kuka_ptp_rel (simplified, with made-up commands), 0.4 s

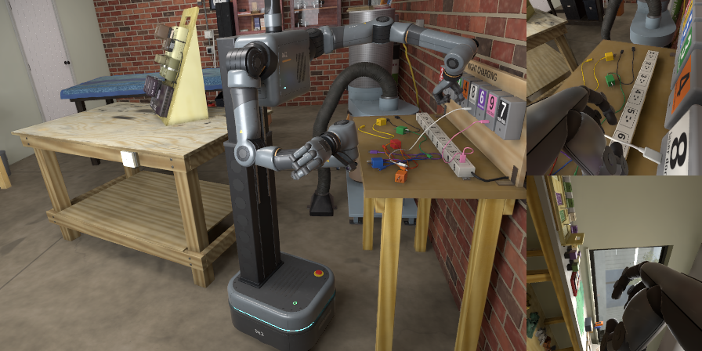R joints 2 13 0 99 -73 -105 33, 385 -487 1055, -59 -65 -49, 45 -76 47, 16, tips 17 24 107, 26 69 109, 6 44 75, -13 40 67. L joints 84 61 -94 61 -97 98 4, 612 400 1057, 37 31 -87, 89 -39 24, 14, tips 18 -25 108, 26 -67 109, 6 -44 75, -13 -40 66. Torso joints 755. Base. Camera 843 -1241 1438, -54 75 -39, 83 56 -8

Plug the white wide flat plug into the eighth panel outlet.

R: PTP_REL {A1 -0.04, A2 -0.01, A3 -0.01, A4 0.07, A5 -0.02, A6 -0.01, A7 -0.02}
L: PTP_REL {A1 0.24, A2 4.05, A3 0.13, A4 8.68, A5 0.21, A6 0.36, A7 3.20}
L: GRIP(13.8)
L: SET_index({index_x 0.4, index_y -1.0, index_z 0.0})
